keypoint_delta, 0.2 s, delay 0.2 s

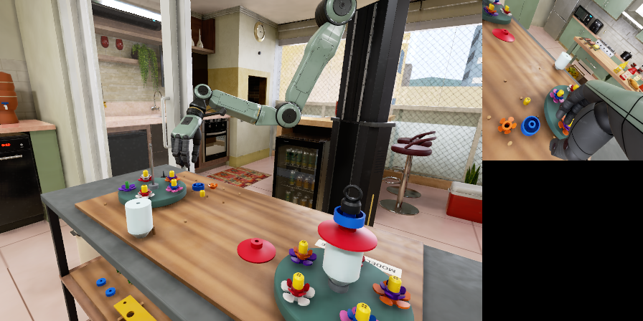R -182 235 844, -1 100 0, -39 0 -92, 37, tips 19 28 148, 31 84 150, 9 85 150, -13 48 79. Base. Camera 345, 1 26 96, 100 -3 0

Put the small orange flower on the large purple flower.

R542508492486499503519499494t500500500i500500500m500500500 B500500500
